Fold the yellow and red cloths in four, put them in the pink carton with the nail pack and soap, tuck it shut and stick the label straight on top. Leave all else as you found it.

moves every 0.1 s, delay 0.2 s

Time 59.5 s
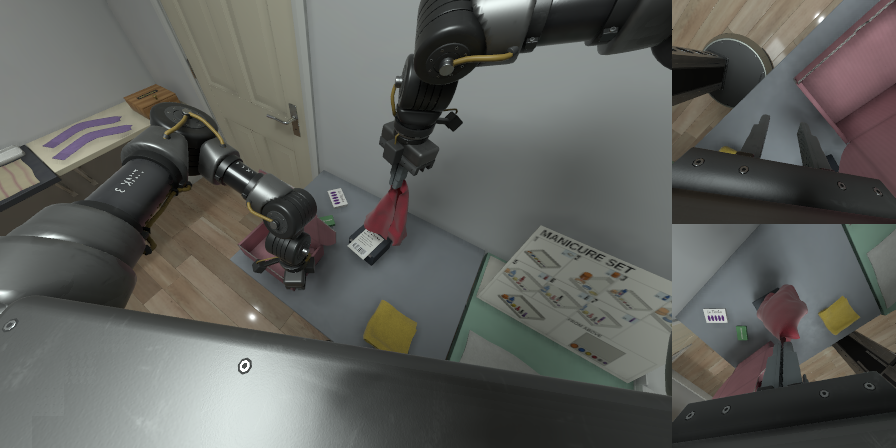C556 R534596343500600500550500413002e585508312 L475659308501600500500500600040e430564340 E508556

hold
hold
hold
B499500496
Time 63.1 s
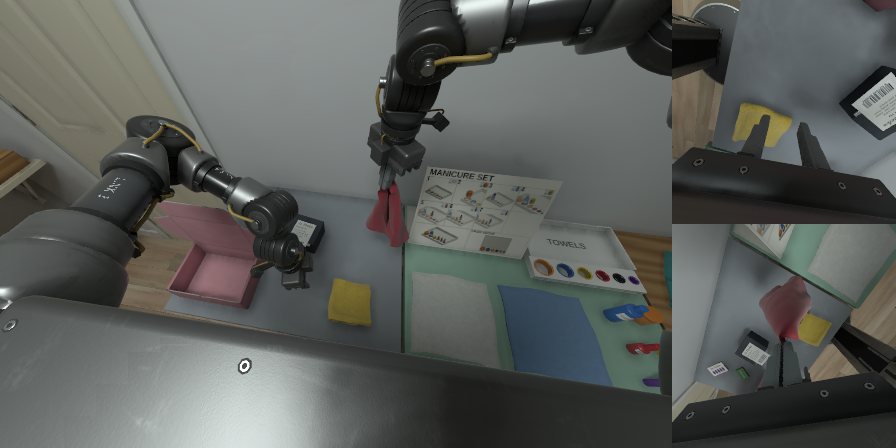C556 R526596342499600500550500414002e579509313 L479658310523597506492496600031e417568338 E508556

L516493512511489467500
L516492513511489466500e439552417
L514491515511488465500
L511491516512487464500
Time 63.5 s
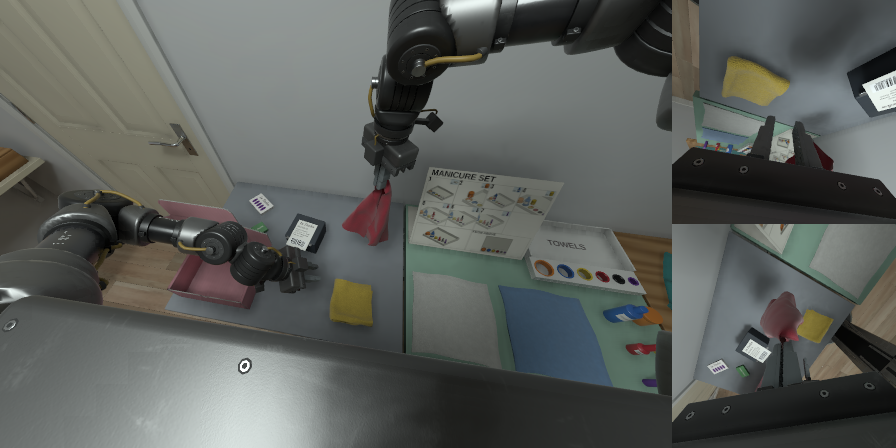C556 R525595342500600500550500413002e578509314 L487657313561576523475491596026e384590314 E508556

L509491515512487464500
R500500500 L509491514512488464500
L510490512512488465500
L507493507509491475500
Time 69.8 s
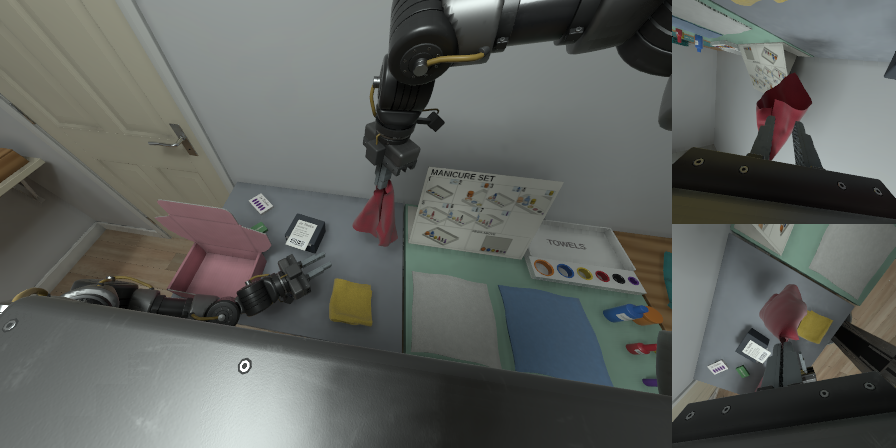C556 R526595342500600500550500413002e578509314 L494651322585507553447500585026e380618280 E508556

hold
hold
hold
hold
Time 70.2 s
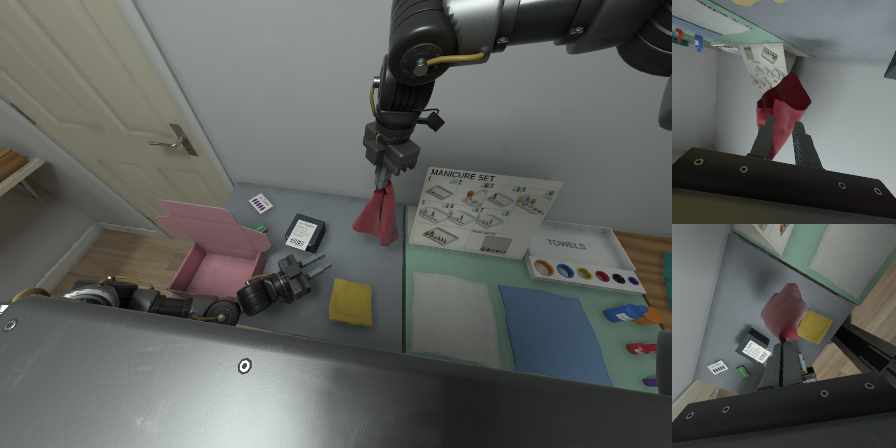C556 R526595342500600500550500413002e578509314 L494651322585507553447500585026e380618280 E508556

hold
R500499500500507500500 L503499499501499498503
R500497500500515500500e497493497 L506497499503497496500
R500496500500524500500e497490496 L508497498504497494500
R500494499500529500500e499493497 L508496498504497494500
R500494499500533500500e501499499 L507497497504498495500
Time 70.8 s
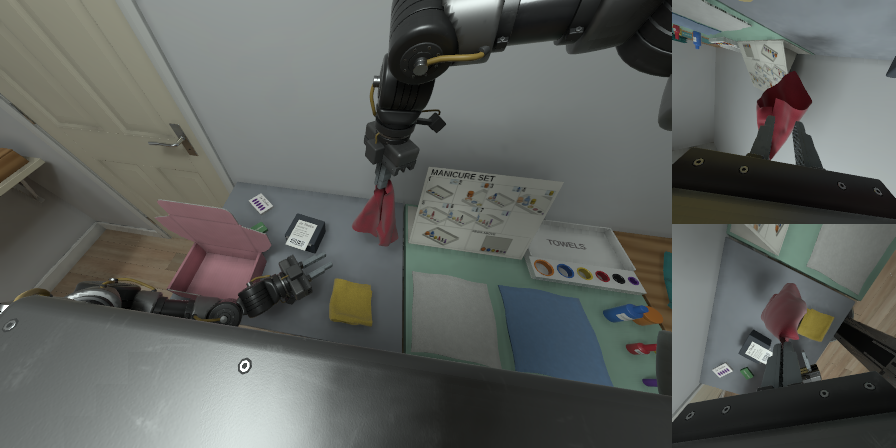C556 R526595342500600500542500409002e578508313 L495651321584504554446500584029e381620279 E508556

R500495500500534500500e499494497 L508496498504497495500
R500495501500534500500e498494497 L507497499504497495500
R500494500500534500500e500497499 L508496498503497494500
R500494499500534500500e501500500 L507497498504497494500
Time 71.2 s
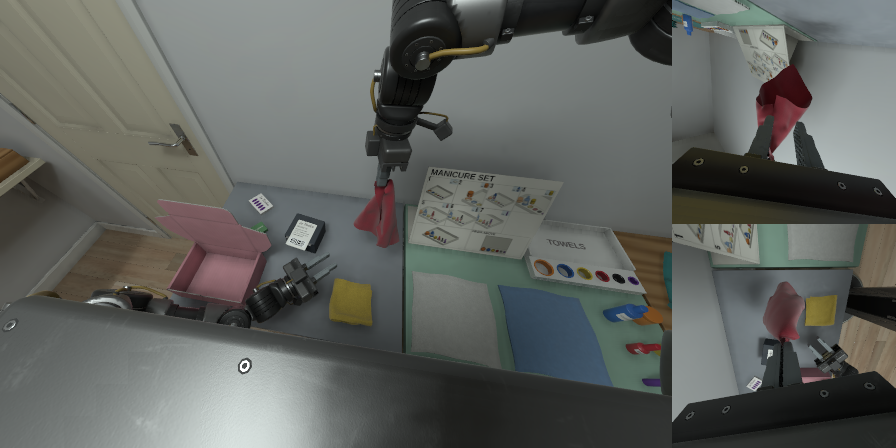C556 R526593342500600500499500400002e577506312 L498649321582495557442499582029e386624276 E508556

R501494499500534500500e499494497 L508496498504498494500
R501495500500534500500e498494497 L508497498504498495500
R500494500500533500500e499498499 L507496498503498495500
R500495500500530500500e500499499 L504498498502498497500
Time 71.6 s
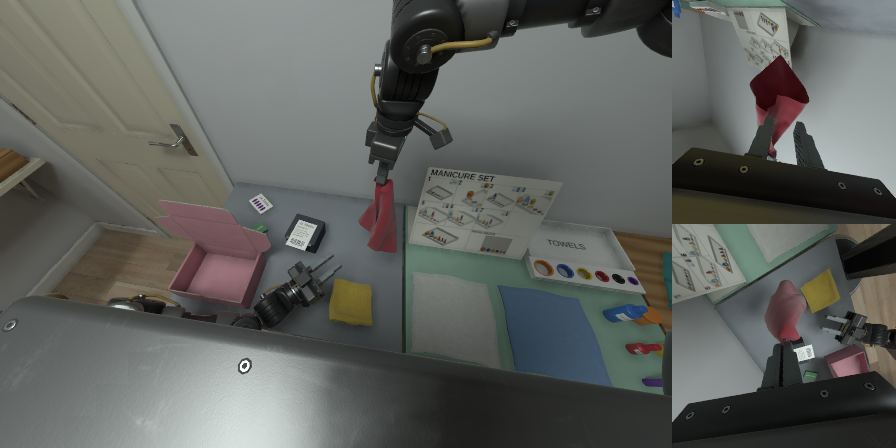C556 R526591342500600500453500411002e577504311 L501648320579485560439500580029e391629273 E508556

R500496500500527500500e498494497
R500496500500522500500e498493496 L500500500
R500497499500518500500e499496498
R500498500500511500500
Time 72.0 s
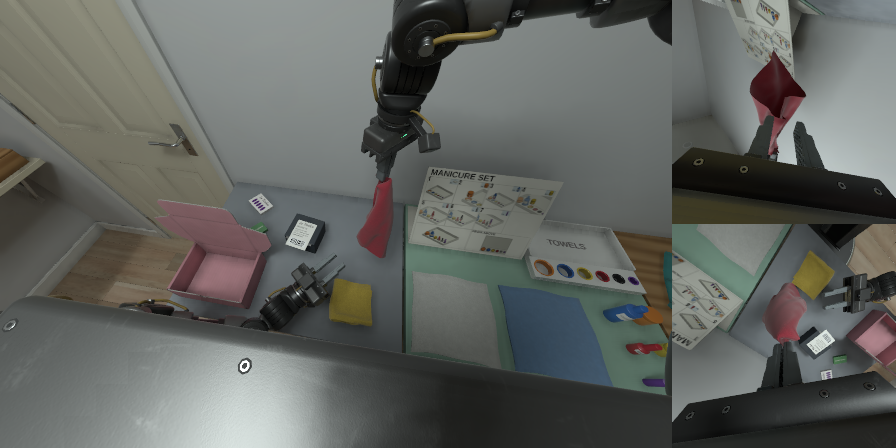C556 R526589342500600500421500439002e577502310 L503647319577480561438500578029e395631272 E508556

hold
hold
hold
hold
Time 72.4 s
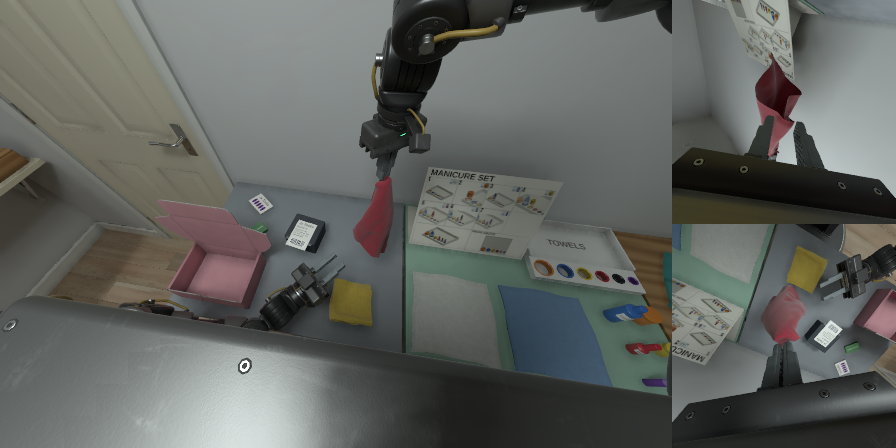C556 R526588342500600500412500453002e577501310 L503647320577480561438500578029e395631272 E508556

hold
R499500500 L500500501
hold
hold
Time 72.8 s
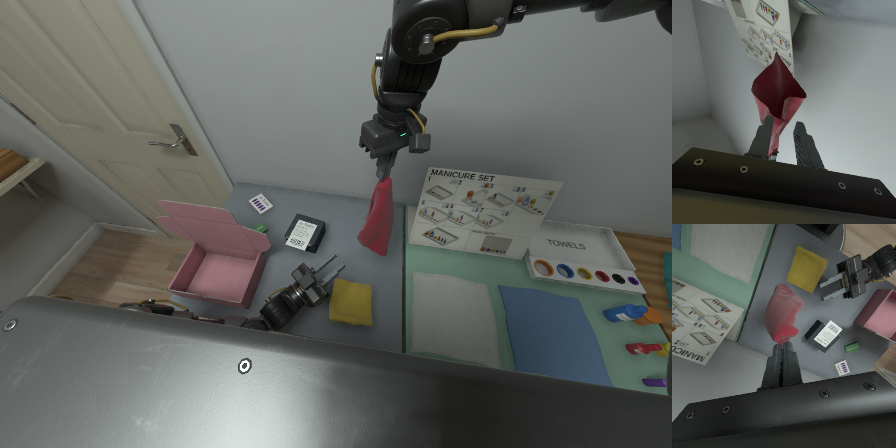C556 R526588342500600500412500453002e577501310 L503647320577480561438500578029e395631272 E508556

hold
hold
hold
hold
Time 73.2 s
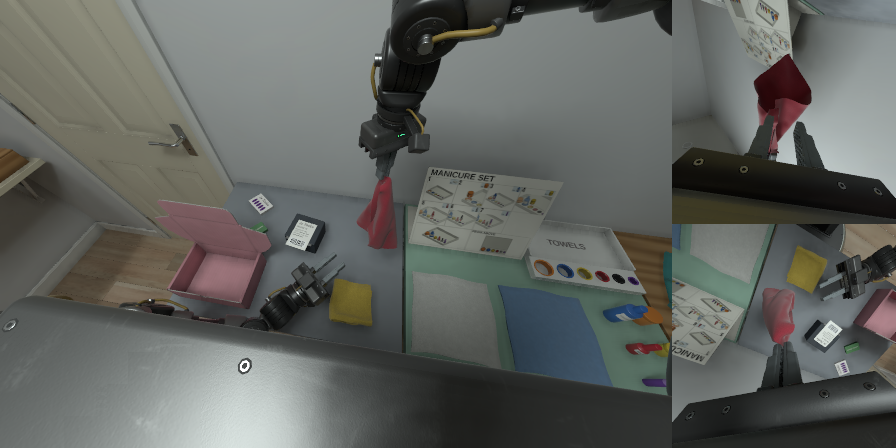C556 R525588342500600500412500453002e576502310 L503647320577480561438500578029e395631272 E508556

hold
hold
hold
hold
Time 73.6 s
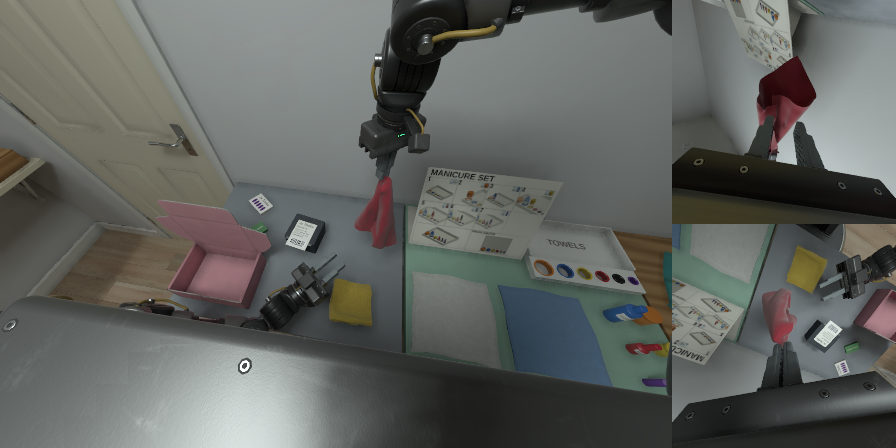C556 R525588342500600500412500453002e576502310 L503647320577480561438500578029e395631272 E508556

hold
hold
hold
hold
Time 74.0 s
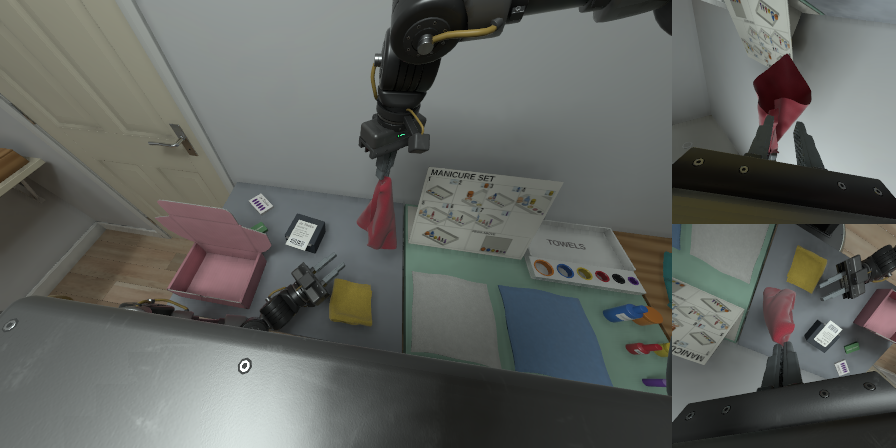C556 R525588342500600500412500453002e576502310 L503647320577480561438500578029e395631272 E508556

hold
hold
hold
hold
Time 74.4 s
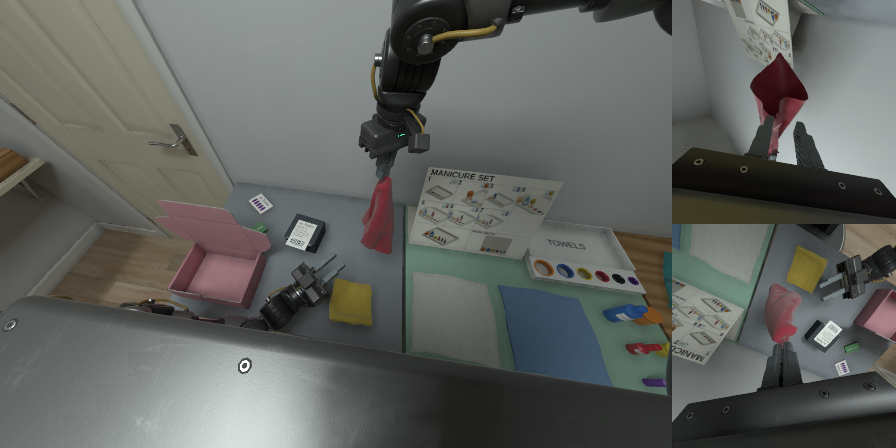C556 R525588342500600500412500453002e576502310 L503647320577480561438500578029e395631272 E508556

hold
hold
hold
hold
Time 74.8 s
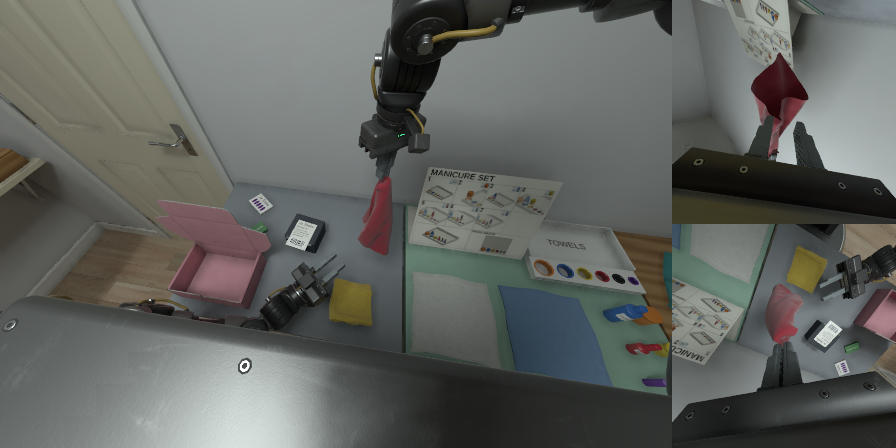C556 R525588342500600500412500453002e576502310 L503647320577480561438500578029e395631272 E508556

hold
hold
hold
hold
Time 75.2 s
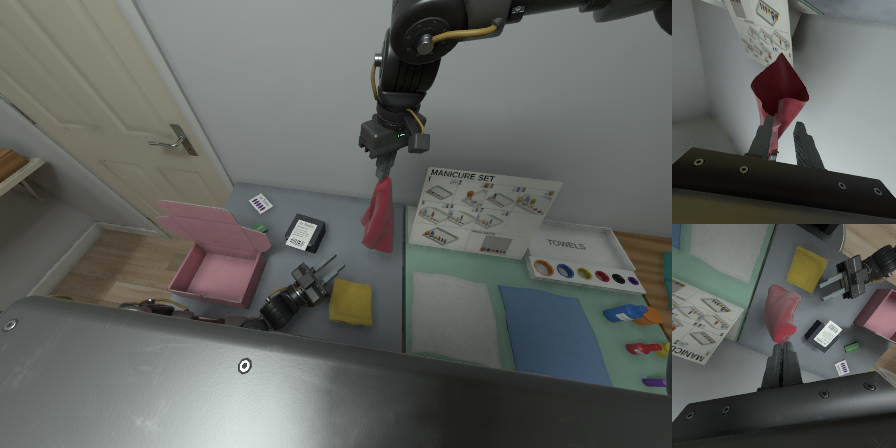C556 R525588342500600500412500453002e576502310 L503647320577480561438500578029e395631272 E508556

hold
hold
hold
hold
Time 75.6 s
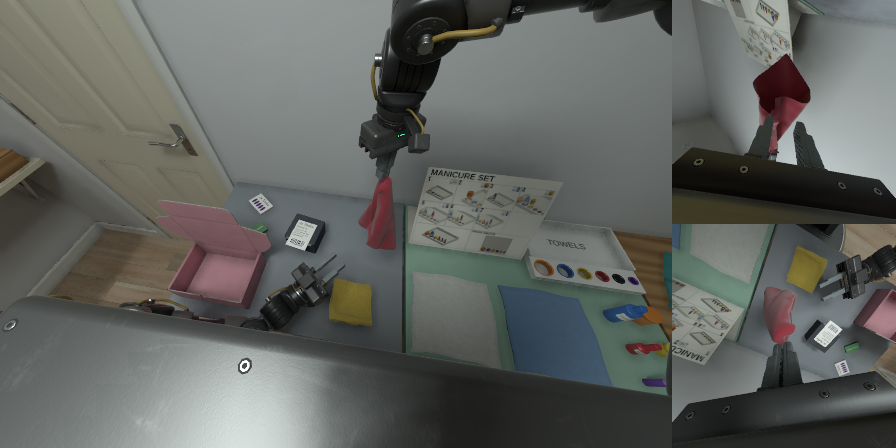C556 R525588342500600500412500453002e576502310 L503647320577480561438500578029e395631272 E508556

hold
hold
hold
hold
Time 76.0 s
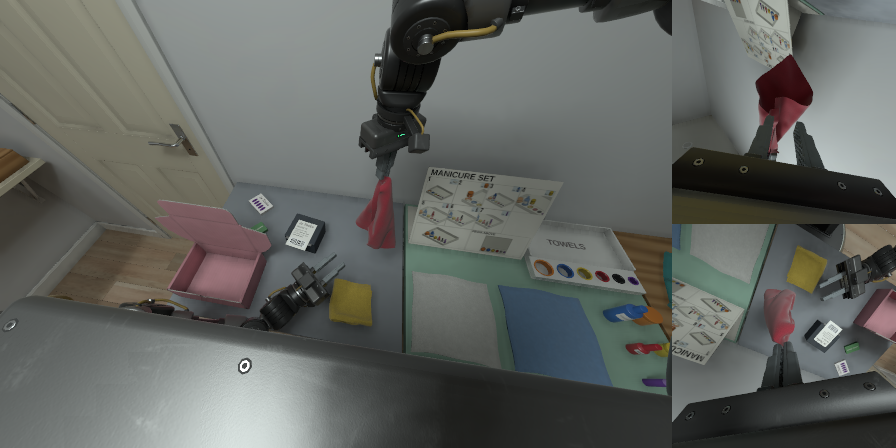C556 R525588342500600500412500453002e576502310 L503647320577480561438500578029e395631272 E508556

hold
hold
hold
hold
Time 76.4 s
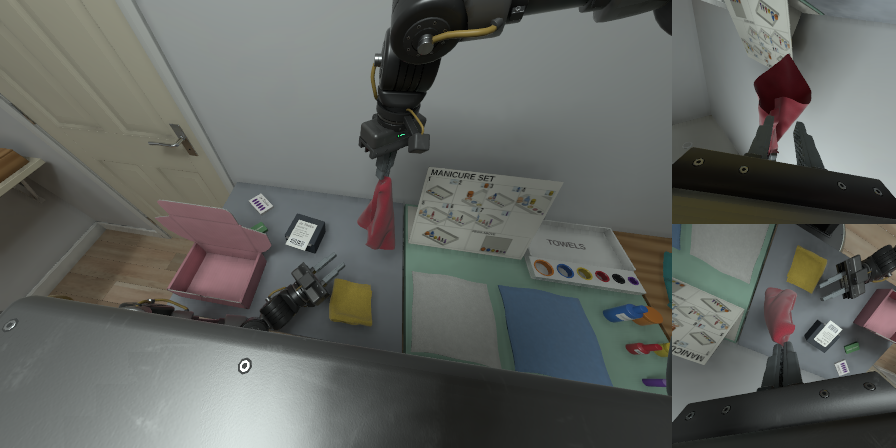C556 R525588342500600500412500453002e576502310 L503647320577480561438500578029e395631272 E508556

hold
hold
hold
hold
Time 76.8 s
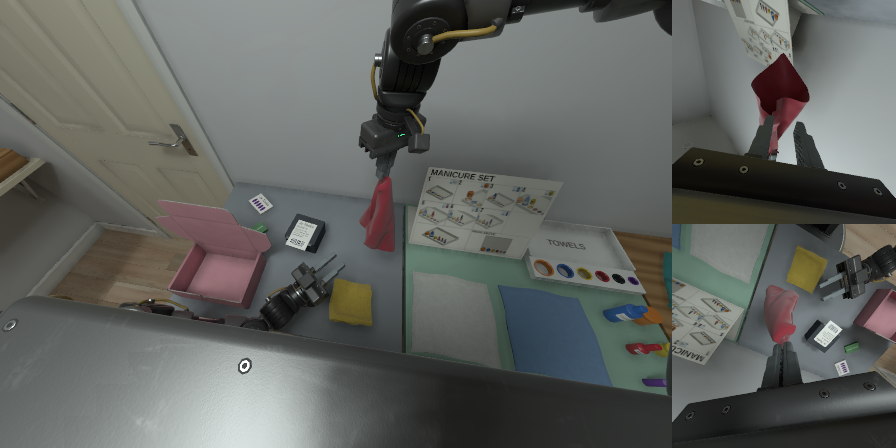C556 R525588342500600500412500453002e576502310 L503647320577480561438500578029e395631272 E508556

hold
hold
hold
hold
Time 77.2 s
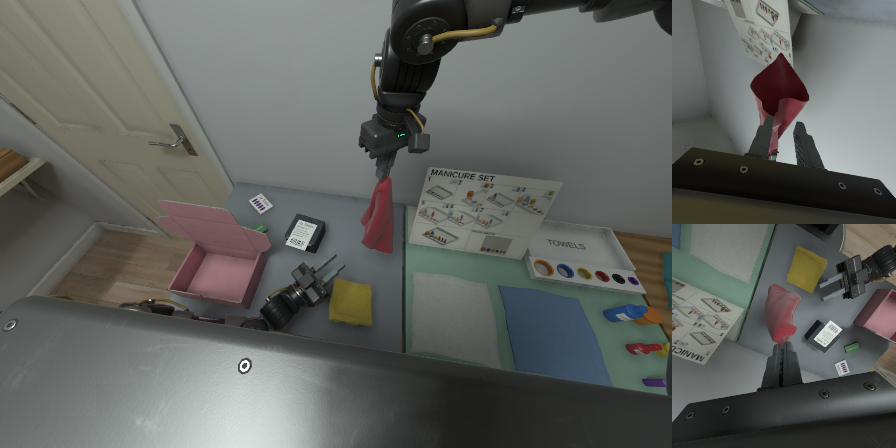C556 R525588342500600500412500453002e576502310 L503647320577480561438500578029e395631272 E508556

hold
L514499504500492500500e522512495
L528497508500484499500e545523486
R501500499 L537496510500479499500e562528479
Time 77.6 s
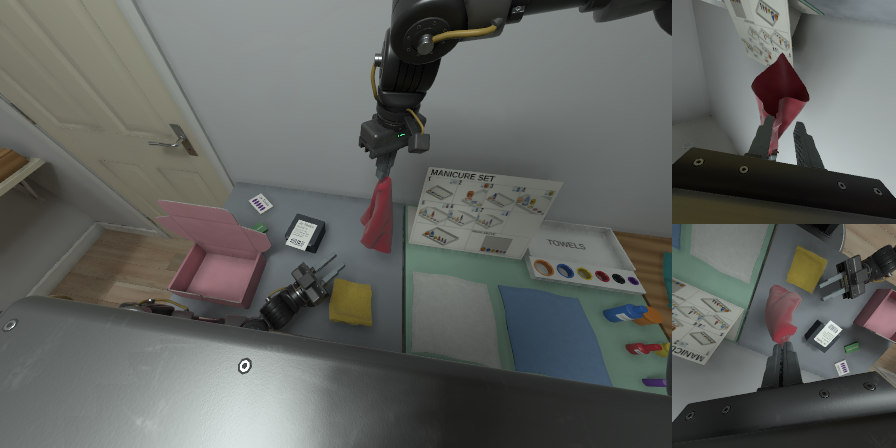C556 R525588342500600500412500453002e576502310 L503647320576480562437500578029e395631272 E508556

L536495513500480500500
L531494516500487501500
L524493520499494500500
L519492525
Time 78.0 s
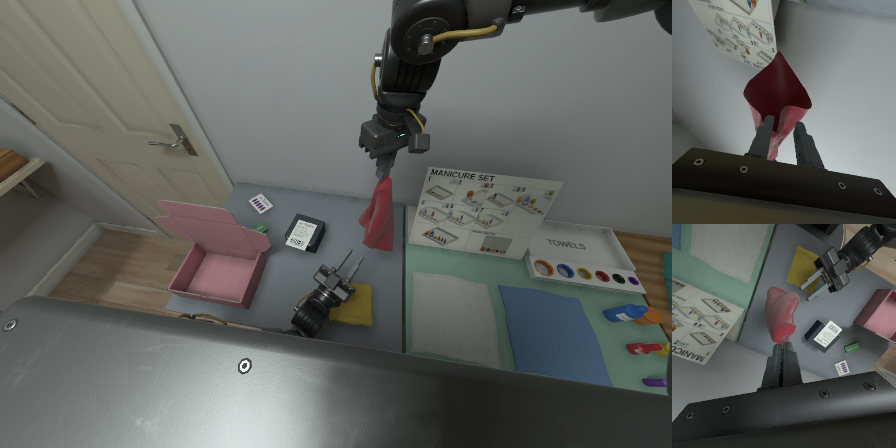C556 R525588342500600500412500453002e576501310 L516646325558479579419500559029e415640266 E508556

L517491526
L516491524
L515492518
L509495511
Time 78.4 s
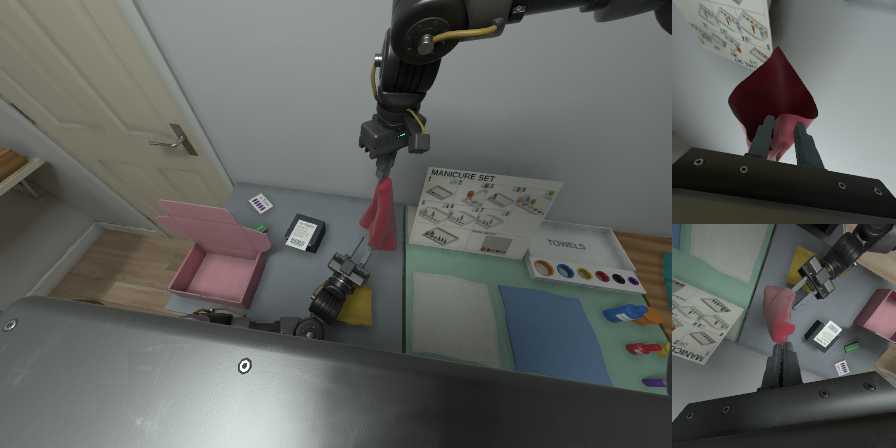C556 R525588342500600500412500453002e577501310 L525642334555479581418501557029e427641269 E508556

hold
hold
L499500500500500500471
hold
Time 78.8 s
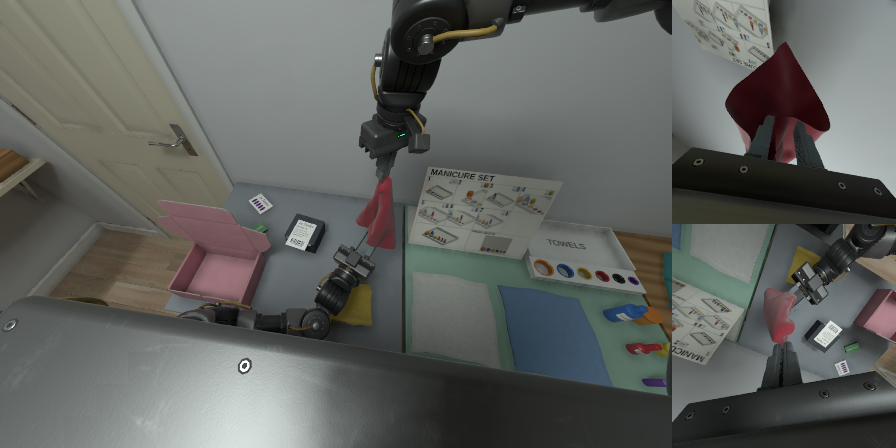C556 R525588342500600500412500453002e576502310 L528641338556479581418501557029e430641272 E508556

hold
hold
hold
hold
